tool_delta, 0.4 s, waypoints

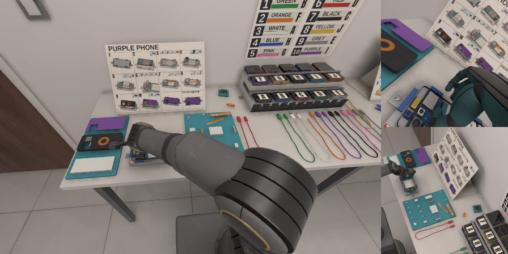R -180 510 370, -22 98 1, -4 -2 100, 21, tips 14 16 90, 14 63 92, 6 37 62. Base. Head -5 48. Camera 555, 0 74 67, 100 0 0

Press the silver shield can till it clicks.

R505500506504497501488t501509500i501493499m500500500 B500500500 E499500
